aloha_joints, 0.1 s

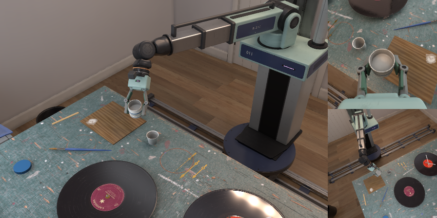R joints 16 93 120 120 33 -64 127, 857 -118 72, 59 34 -73, 50 -87 0, 52. Torso joints 613. Camera 1501 662 879, -56 -55 -62, -68 73 -3
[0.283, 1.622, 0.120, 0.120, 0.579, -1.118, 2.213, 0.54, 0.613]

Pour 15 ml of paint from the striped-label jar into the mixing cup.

[0.182, 1.647, 0.115, 0.115, 0.440, -1.161, 2.360, 0.48, 0.613]
